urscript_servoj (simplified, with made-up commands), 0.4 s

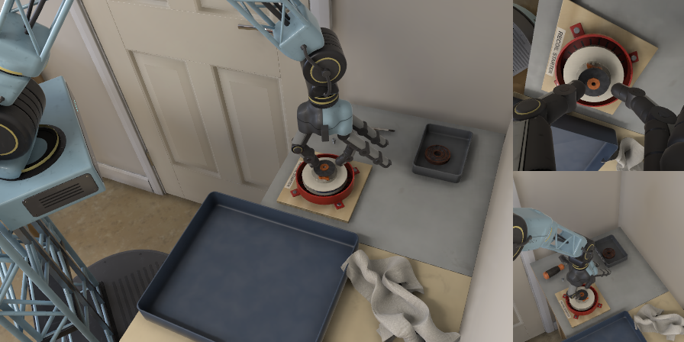R joints 23 36 2 110 -2 33 10, 640 -225 93, 0 0 -100, 87 -49 0, 35, tips 0 -30 176, 30 124 157, 0 28 178, -30 125 157. Torso joints 515. Base. Camera 276 -908 936, 19 65 -74, 90 -42 -14
servoj([0.3975, 0.6358, 0.0344, 1.9215, -0.0343, 0.5822, 0.1708])
rq_move(197)
set_thumb([0.000, -0.030, 0.176])
set_index([0.030, 0.124, 0.157])
set_middle([0.000, 0.028, 0.178])
set_ring([-0.030, 0.125, 0.157])
set_torso([0.515])
set_base([0.000, 0.000, 0.0000])

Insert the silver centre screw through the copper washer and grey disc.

servoj([0.3511, 0.6206, 0.0180, 1.9059, -0.0296, 0.6126, 0.2318])
rq_move(195)
set_index([0.030, 0.125, 0.157])
set_base([0.000, 0.000, 0.0001])
